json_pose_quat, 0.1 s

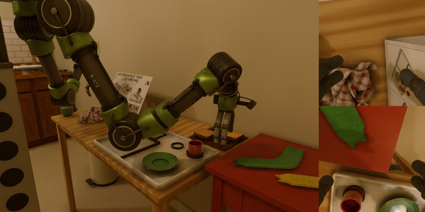R 463 -502 912, 0 0 -100, -95 -33 0, 107, tips 0 -62 146, 12 62 147, -12 61 147. L 456 529 894, -1 0 -100, 99 -17 -1, 77, tips 0 47 145, 12 -47 147, -12 -47 146. Base. Camera -132 -887 1201, 61 75 -27, 77 -63 -2
{"right": {"position": [0.463, -0.502, 0.912], "rotation": [0.001, 0.814, -0.581, -0.001], "gripper": 0.107, "thumb": [0.000, -0.062, 0.146], "index": [0.012, 0.062, 0.147], "middle": [-0.012, 0.061, 0.147]}, "left": {"position": [0.456, 0.529, 0.894], "rotation": [0.005, -0.765, -0.644, 0.002], "gripper": 0.077, "thumb": [0.000, 0.047, 0.145], "index": [0.012, -0.047, 0.147], "middle": [-0.012, -0.047, 0.146]}, "base": [0.000, 0.000, 0.000]}

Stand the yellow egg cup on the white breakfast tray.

{"right": {"rotation": [0.002, 0.814, -0.581, -0.001], "thumb": [0.000, -0.063, 0.146]}, "left": {"position": [0.477, 0.599, 0.893], "rotation": [0.002, -0.762, -0.648, 0.003], "thumb": [0.000, 0.048, 0.145], "index": [0.012, -0.046, 0.146]}}
